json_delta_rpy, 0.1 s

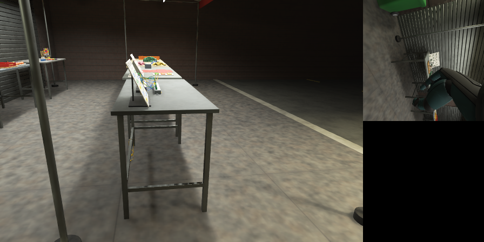R 420 -198 1024, 53 -31 -79, 66 74 15, 14, tips 12 21 104, 12 57 105, 6 36 62. Base. Camera -1276 -206 1203, 62 -72 -31, -75 -66 2

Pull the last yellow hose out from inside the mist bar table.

{"base": {"forward": 20.8, "left": 1.0, "turn_left": -1.9}}
